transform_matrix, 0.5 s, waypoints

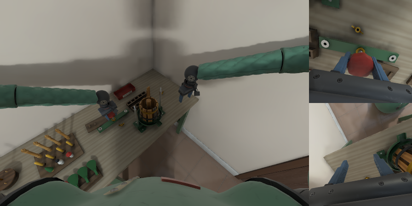R 674 -205 223, 0 0 -100, -55 84 0, 68. L 609 313 97, 0 0 -100, -69 72 0, 53. Base. Head 0 52. Camera 141 2 862, 61 0 -79, 0 -100 0
right matrix: -0.837 -0.547 0.002 0.674 -0.547 0.837 -0.001 -0.205 -0.001 -0.002 -1.000 0.223; gripper: 0.068
left matrix: -0.725 -0.689 0.004 0.609 -0.689 0.725 -0.002 0.313 -0.001 -0.004 -1.000 0.097; gripper: 0.053
base: 0.000 0.000 0.000
head: 0.001 0.906

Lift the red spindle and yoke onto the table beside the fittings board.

right matrix: -0.837 -0.547 0.003 0.673 -0.547 0.837 -0.001 -0.206 -0.002 -0.002 -1.000 0.223
left matrix: -0.725 -0.688 0.003 0.608 -0.688 0.725 -0.004 0.311 0.000 -0.005 -1.000 0.076; gripper: 0.070
head: 0.000 0.904
